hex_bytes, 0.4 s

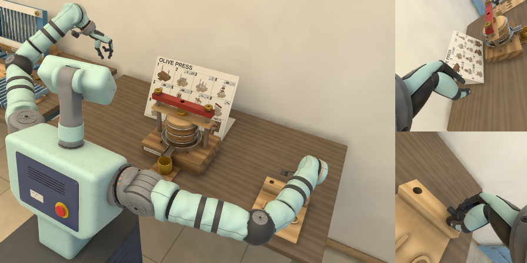R 415 854 776, 0 100 0, 46 0 89, 19, tips 13 23 104, 20 54 105, 5 55 105. L -361 601 1246, -1 100 -1, -98 -1 -22, 6, tips 13 -26 104, 13 -53 105, 6 -36 62. Base. Camera 1720, 3 62 78, 100 -5 0

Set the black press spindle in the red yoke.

7FB8056F9800800800F248008008008008008008008008008027FC800800800800EA4800800800800800800800800800800800800
